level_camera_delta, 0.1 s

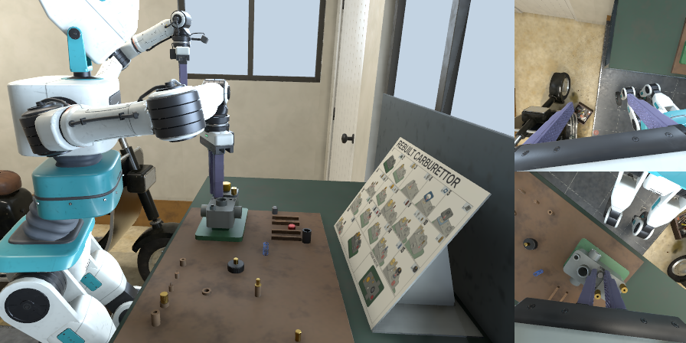R -100 343 932, 0 100 1, -43 0 90, 18. L -279 137 1450, 0 100 0, 22 0 -98, 128. Base. Camera 455, 1 29 96, 100 -2 0

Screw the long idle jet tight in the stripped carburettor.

R500500500499447500500 L500500500 B500500500
